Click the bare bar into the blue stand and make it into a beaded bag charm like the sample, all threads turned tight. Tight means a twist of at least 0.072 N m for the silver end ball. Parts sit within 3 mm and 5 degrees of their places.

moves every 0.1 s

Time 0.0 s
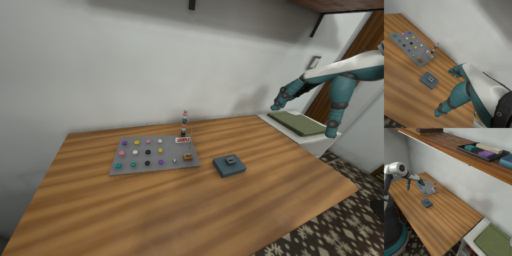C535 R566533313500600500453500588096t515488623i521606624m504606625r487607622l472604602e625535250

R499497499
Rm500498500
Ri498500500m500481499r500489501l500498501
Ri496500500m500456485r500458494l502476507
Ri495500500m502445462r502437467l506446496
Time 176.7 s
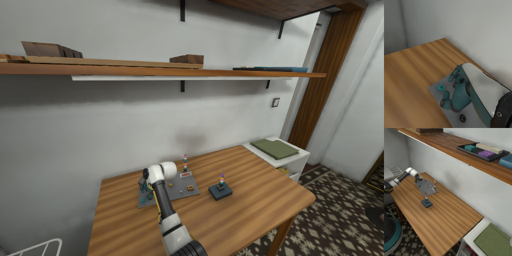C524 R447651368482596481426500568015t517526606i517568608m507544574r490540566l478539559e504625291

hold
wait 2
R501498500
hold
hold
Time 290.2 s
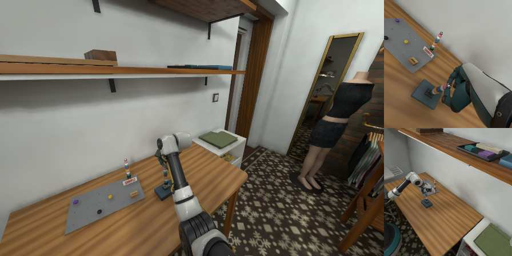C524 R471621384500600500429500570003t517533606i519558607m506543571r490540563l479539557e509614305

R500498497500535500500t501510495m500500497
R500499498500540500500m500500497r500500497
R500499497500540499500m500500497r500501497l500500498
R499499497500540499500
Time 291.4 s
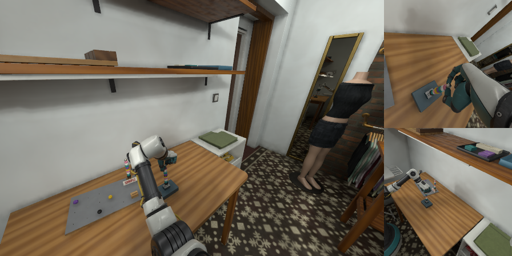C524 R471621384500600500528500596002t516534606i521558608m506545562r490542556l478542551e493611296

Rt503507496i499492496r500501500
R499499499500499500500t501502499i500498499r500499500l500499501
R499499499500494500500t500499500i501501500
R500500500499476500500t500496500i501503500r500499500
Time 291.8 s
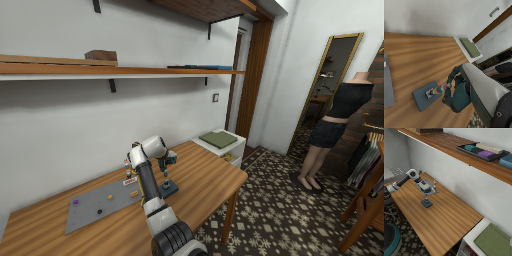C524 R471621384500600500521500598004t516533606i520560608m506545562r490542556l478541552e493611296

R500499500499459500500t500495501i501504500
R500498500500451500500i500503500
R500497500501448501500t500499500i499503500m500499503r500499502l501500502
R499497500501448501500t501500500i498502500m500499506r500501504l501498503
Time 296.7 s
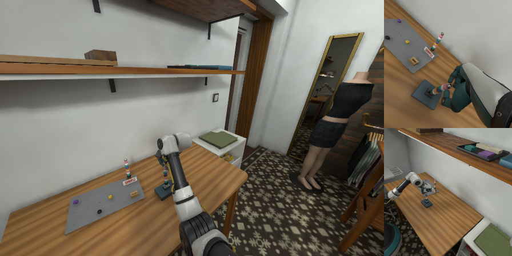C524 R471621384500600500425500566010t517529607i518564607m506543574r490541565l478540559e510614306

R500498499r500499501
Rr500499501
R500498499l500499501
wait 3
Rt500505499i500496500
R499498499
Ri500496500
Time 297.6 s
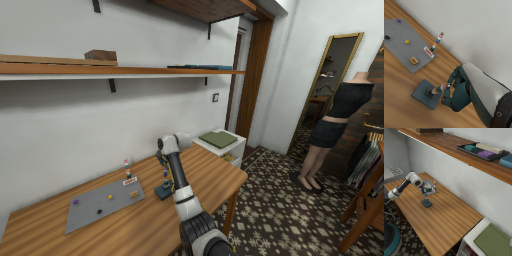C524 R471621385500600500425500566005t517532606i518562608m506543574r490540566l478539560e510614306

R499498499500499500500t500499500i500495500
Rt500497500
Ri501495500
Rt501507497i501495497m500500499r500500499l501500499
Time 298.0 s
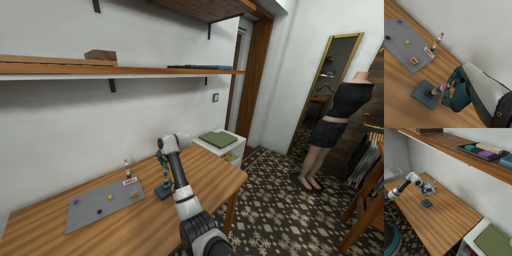C524 R471621385500600500425500566005t517530607i518558608m506543574r490540566l478539560e510614306

Rt502514494i502489493m500500497r500500497l501500497
Rt502519490i503485489
Rm500500497r500500497l501500497
R500499498500505500500t502518490i503483490m500500497r500500497l501500497
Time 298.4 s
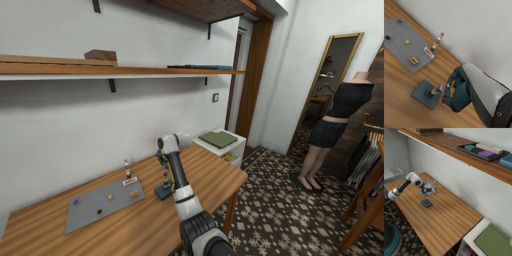C524 R471621385500600500425500566002t517534606i519557607m506543571r490540563l479539557e510614306

R500499498500513500500m500500497
R499499498500519500500t502515492i502485491m500500497r500500497l500500498
R499499498500522499500t503517491i502483490m500500497r500501497l500500498
R500499498500522499500m500500497l500501498
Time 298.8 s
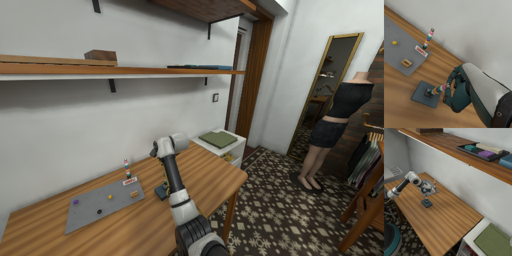C524 R471620385500600500442500582001t515534606i520557607m506544567r490540560l479539554e506615303

R500499498500522500500m500500497r500501498l500501498
R499500498500518500500t505517490r500501498
hold
Rt506517490i502485490m500501499r500501499l500501499
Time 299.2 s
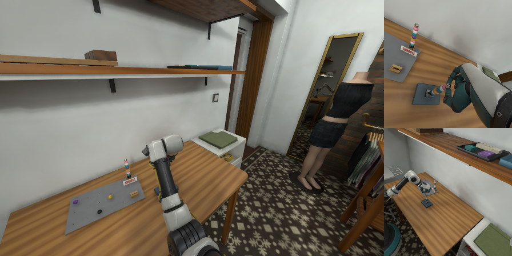C524 R471620385499600500463500593001t514534606i520557607m506544564r490541557l479540552e502615301

hold
hold
R499500498500507499500m500501499r499501499l500501499
R499499498500513499500
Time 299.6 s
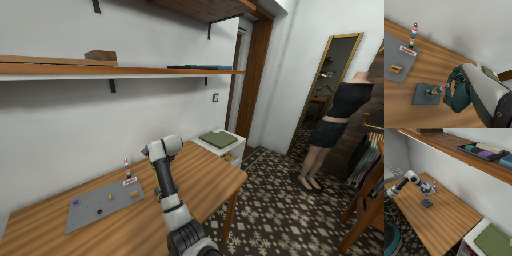C524 R471620385500600500466500594001t514534606i520557607m506545563r490542557l478541551e501615300

R499499498501510500500
R499499498501504500500
hold
hold
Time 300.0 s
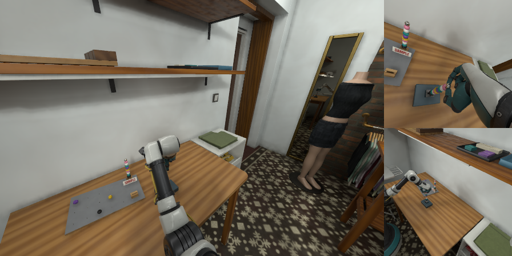C524 R471620385500600500474500597001t514535606i520557607m506545563r490542556l478542551e500615299

R499500499500499500500t504509496i501492496
R499500499500496500500t499500500i500499500
R498500499500483500500t500498500i500502500
R498500499500470499500t500495501i500503499
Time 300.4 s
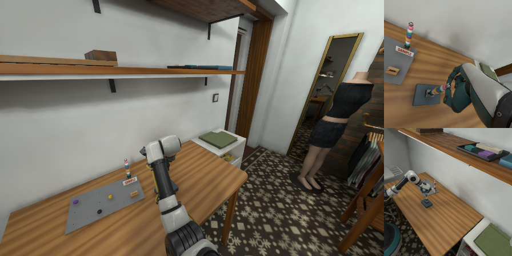C524 R471621385500600500465500594003t514533606i520558608m506545563r490542556l478542551e502615300

R499499499500462500500t501494500i499506499m500499503r500499502l500499501
R500497500500463500500t502495501i498506500m500499506r501497503l501498505
R500496499500476501500t502499500i498504501r500499506l500499504
R500497498500490501500t502501500m500500506r500499504l501498504
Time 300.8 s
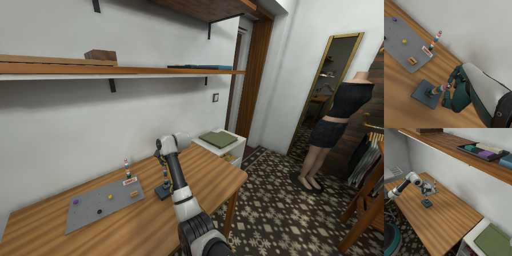C524 R471621385500600500427501568012t516528607i518564607m506544568r490540559l478540554e509614306

R499498498m500500505r500500503l501499504
Rt501501500m500499505r500500502l501499504
Rr500500502
Rm500500502r500500502
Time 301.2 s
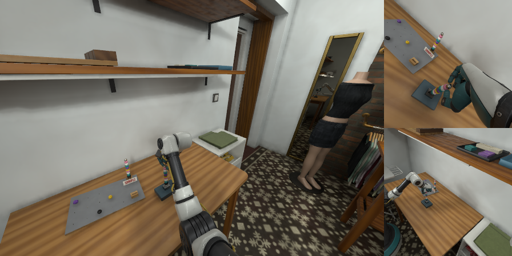C524 R471621385500600500425500567010t517529607i518565608m506543574r490540564l479539559e510614306

Rr500500502l500500501
Rt501505500i501495500r500500502
hold
Ri500495500
Rt500498499i500495500
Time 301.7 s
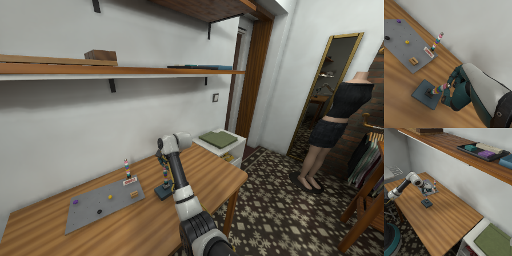C524 R471621385500600500425500567005t518532607i518561608m506544574r490540566l479539559e510614306

Rt500497499i500495500
Rt500499499i500499499
Rt500507497i501494496m500500498r500500499l500500499
Rt502514494i503488492m500500497r500500497l501500497
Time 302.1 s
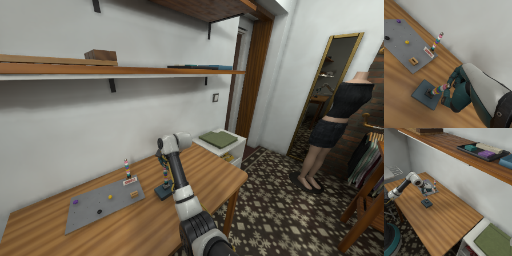C524 R471621385500600500426500567004t517531606i518558608m506544574r490540566l479539559e510614306

Rt502518491i503484490m500500497
Ri502484490m500500497r500500497l501501497
R499499498500505499500t502518490i499484490m500500497r500500497l501501497
R500499498500513499500m500500497
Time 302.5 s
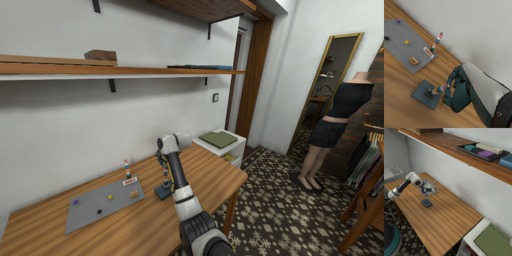C524 R471621385500600500427500569002t516534606i519557607m506544570r490540562l479540556e509614306

R500499498500519500500t504517490i503484491m500500497r500500497l500500498
R501499499501522500500m500500497r500501497l500500498
R500499498501522500500
R500499498500522500500m500500497r500501498l500501498
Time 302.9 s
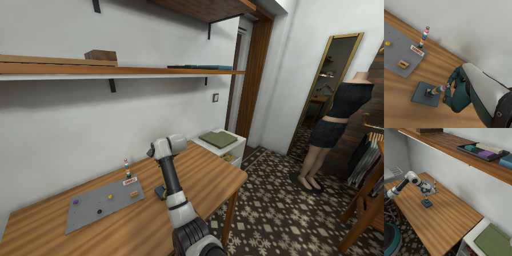C524 R471621385500600500450500587001t516534606i519557607m507544566r490541558l479540553e505616302

R499499498500517500500
R499499499500509499500
R499499499500503499500m500501498r499501499l500501499
hold
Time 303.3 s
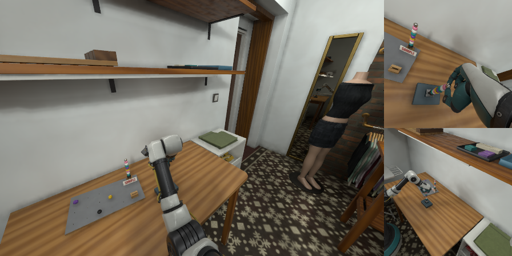C524 R471621385500600500464500593001t516534606i519557607m507544564r490541557l479541552e502615300

hold
R499499498500507500500t505517490r500502499
R499499498500512500500
R499499498500510500500
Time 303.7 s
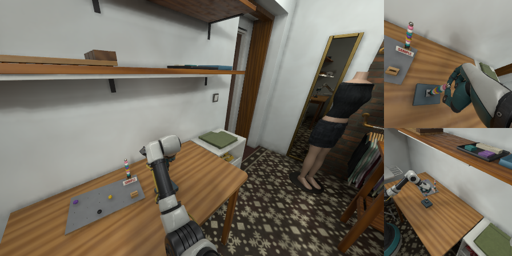C524 R471621385500600500472500596002t516534606i519557607m507545562r490543556l478542551e500615299

hold
hold
Rt504513493i503488494
R499499499t501505498i501495498
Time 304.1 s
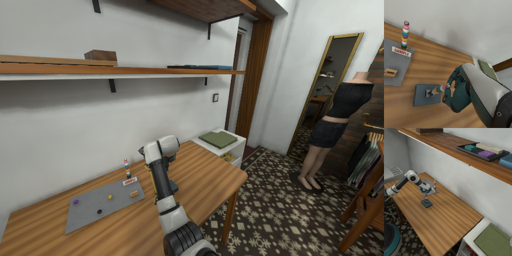C524 R471621385500600500476500597002t516534606i518557607m507545562r490543556l478542551e500615299

Rt500499500i500501500
Rt500497500i500503500
Rt500495500i500504499
hold
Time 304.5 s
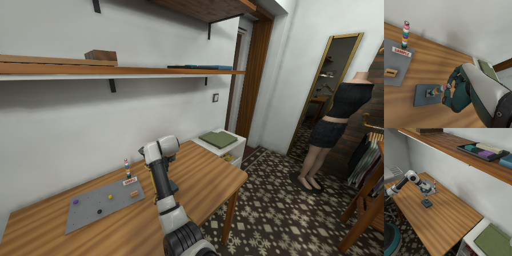C524 R471621385500600500476500597007t516531606i518560607m507545562r490543556l478542551e500615299

Rt500497500
Rt501500500i499502501m500499504r500498504l500499503
Rt501501500i499502501m500499506r500499503
Rm500500506r500498507l501498506
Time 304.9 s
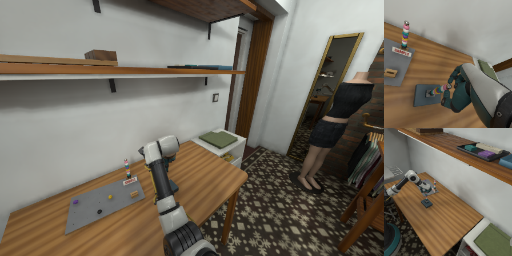C524 R471621384500600500476500597009t517529606i518563607m507544566r490542559l478541553e500615299

Ri500501500m500500506r500500504
Rm500500506r500500504l500500503
Rr500500502l500500502
Rr500500502l500500502
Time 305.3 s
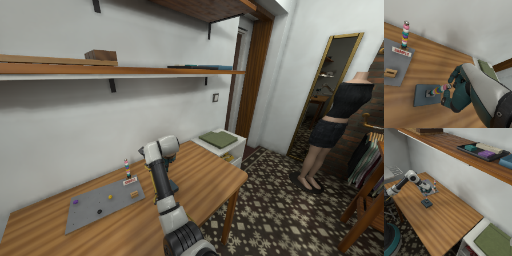C524 R471621384500600500476500597009t517529606i518564608m507544573r490541564l478540558e500615299

hold
R500498498500499500500r500499501
R499498499500490500500r500499501
R499499499500475500500
R500498500501464500500
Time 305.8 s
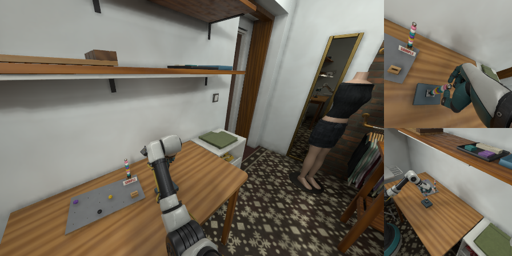C524 R471621385500600499460501592009t517529606i518564608m507544574r490540565l478539559e503615301

R500498499501460500500r500500501
R499497499500468500500
R499498499500483501500
R499498498
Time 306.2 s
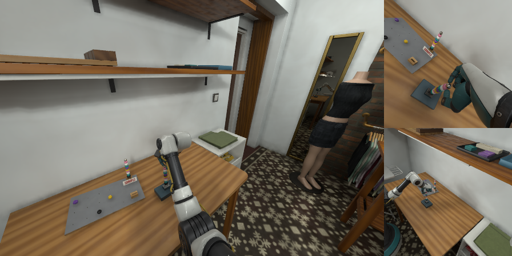C524 R471621385500600500426500567009t517529606i518564608m507544574r490540566l478539559e509614306

hold
R499498498
hold
hold
hold
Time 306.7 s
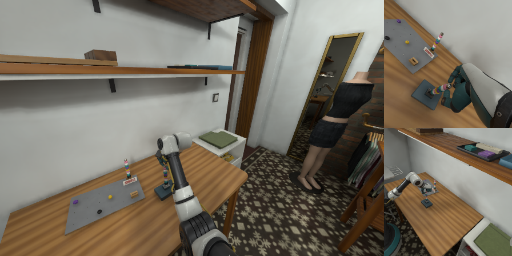C524 R471621385500600500425500567009t517529606i518564608m507544574r490540566l478539559e510614306

Rt501505500i501495500
hold
Ri500495500
Rt500498500i500495500
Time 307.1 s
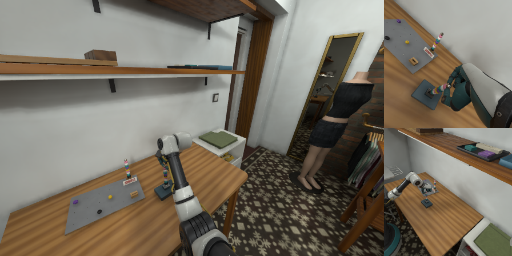C524 R471621385500600500425500567004t518533607i518560608m507544574r490540566l478539559e510614306

Ri500499500
Rt501503498i501496498m500500499r500500499
Rt501509496i502493495m500500497r500500497l501500497
Rt501511494i502491494
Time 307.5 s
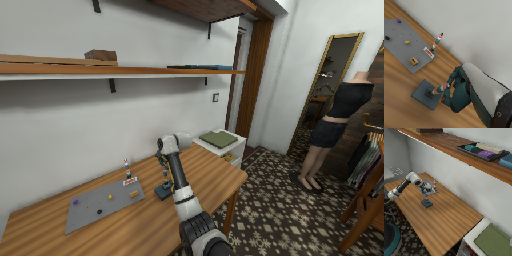C524 R471621385500600500425500567003t518533606i519558607m507544572r490540564l479539558e510614306

R500498498500503500500t501510495m500500497r500500497
R500498498500515500500t501511495i501489495m500500497r500500497l500500498
R500498498500527499500m500500497l500500498
R500498498500535499500m500500497r500500497l500501498
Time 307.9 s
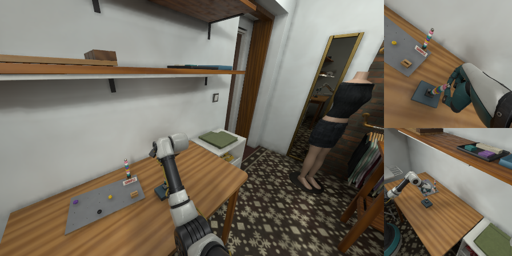C524 R471621385500600500445500584002t516533606i518557607m507544568r490540561l479540555e507615303

R500499498500537500500i502490495m500500497r500500497l501501498
R500499498500537500500
R500499498500536499500m500500497r500501497l500501498
R499499498500537499500
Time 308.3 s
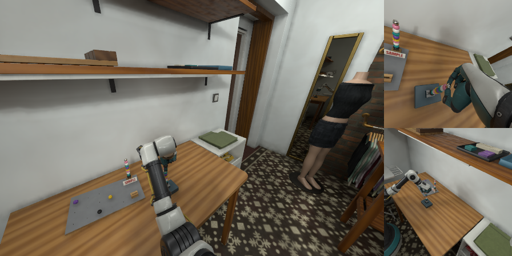C524 R471621384500600500494500600002t516533606i519557607m507544565r490541558l479541552e498615298

R499499498500534499500
R499499498500522499500t504511494m500501498r499501499l500501499
hold
R499499499501502500500
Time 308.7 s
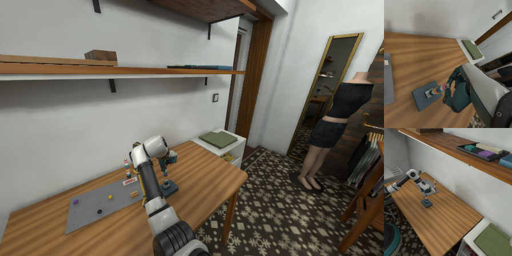C524 R471621384500600500520500598002t515534606i519557607m507545563r490542557l478542551e494612297

Rr500501499
hold
Rt502506497i501495498
Rt499500500i500499500r500499500
Rt500497500i500502500
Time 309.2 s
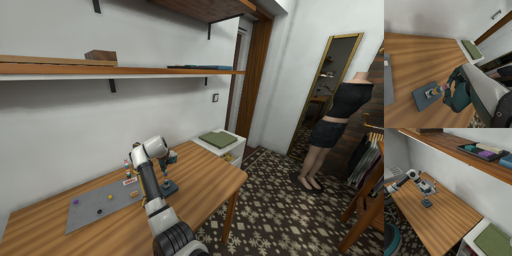C524 R471621384500600501521500598003t515534606i519558607m507545562r490542556l478542551e494612297

Rt500495500i499504499
Rt501495501i500504500
Rt501497500
Rt501500500i499503501m500499505r500499504l500500502
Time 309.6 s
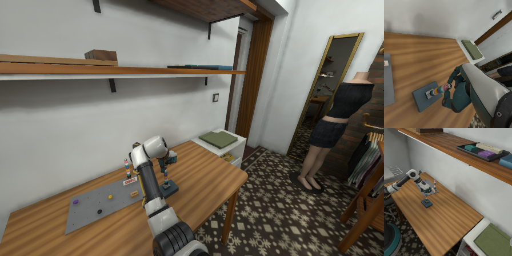C524 R471621384500600500521500598010t515528607i518562607m507545562r490541556l478542551e494612296

Rt501501499i499502500m500499506r500499503l501498505
Rt502501499m500500507r500499507l501497504
Rt502501500i500501500m500500506l501498505
Rm500500505r500500504l500500503
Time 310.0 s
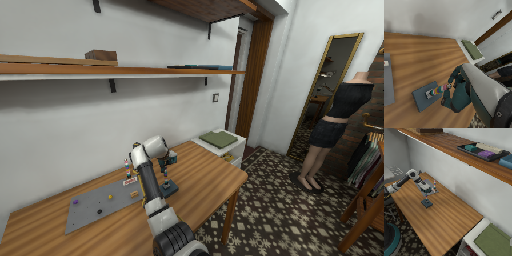C524 R471621384500600500521500598010t517529606i518564607m507544570r490540563l479539556e494612296

Rm499499504r500500502l500500503
Rr500500502
hold
R499497498500499500500
R499497498500495500500
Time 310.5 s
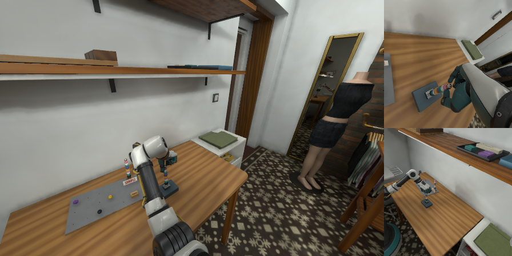C524 R471621384500600500520500598009t518530607i518564608m506543574r490540566l479539559e494612296

R499497499500480500500
R500498500499463500500
R500498500500454500500
R500498499500452500500
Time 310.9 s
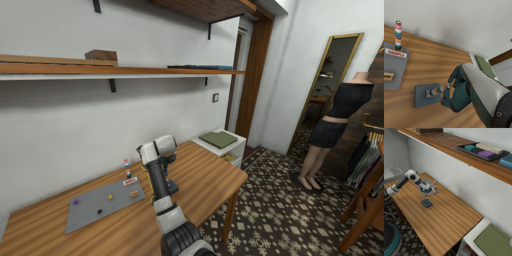C524 R471620385500600500477501597009t518530607i518564608m506543574r490540566l479539559e500615299

R499498499500451500500
R499498499500455501500
R499498499500471501500
R499498498500488501500
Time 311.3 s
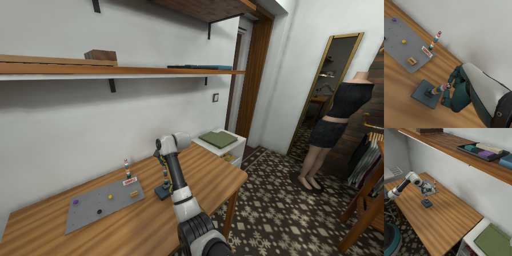C524 R471620385501600500427500568009t518530607i518564608m506543574r490540566l479539559e509614306

R499498498
hold
hold
hold
R499498498
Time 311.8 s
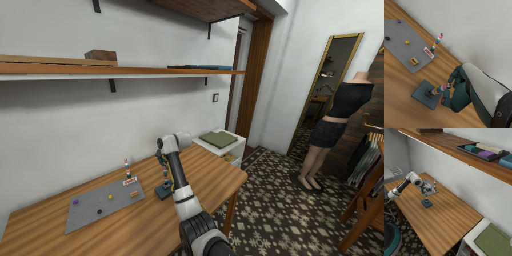C524 R471620385500600500425500567009t518530607i518564608m506543574r490540566l479539559e510614306

hold
hold
hold
Rt500505500i500495500
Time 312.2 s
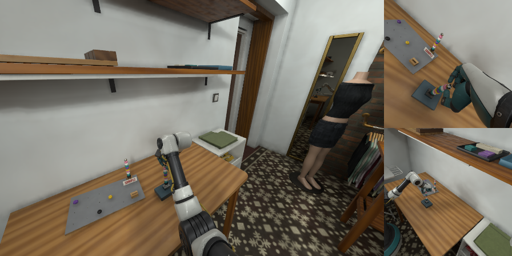C524 R470620384500600500426500567009t518530607i518564608m506543574r490540566l479539559e509614306

hold
hold
Rt500498500i501495500
Ri501495500
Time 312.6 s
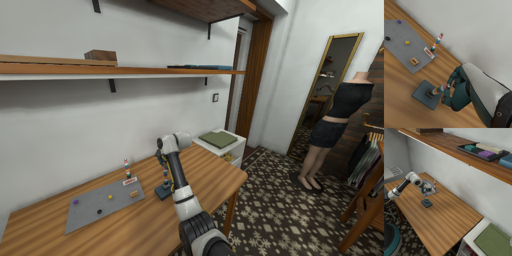C524 R470620384500600500426500567004t518532607i518559608m506543574r490540566l479539559e509614306

R499499499t500499499i500499499
Rt501508496i501495496m500501499r500500499l500500499
Rt502515493i502489493m501500497r500500497l500500497
R500498498500501500500t502519490i503485490
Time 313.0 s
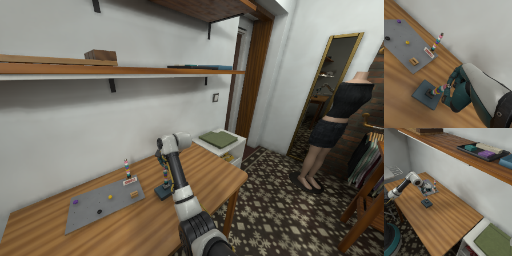C524 R470621384500600500426500567002t518533606i519558607m506543572r490540564l478540557e509614306

R500497499500508500500t502517491i503486491m500500497r500500497
R500498498500516500500t502517491i503484491m500500497r500500497l501501498
R499498498501521500500t502517491m500500497l501501498
R500497499501522499500m500500497r500500497l501501498
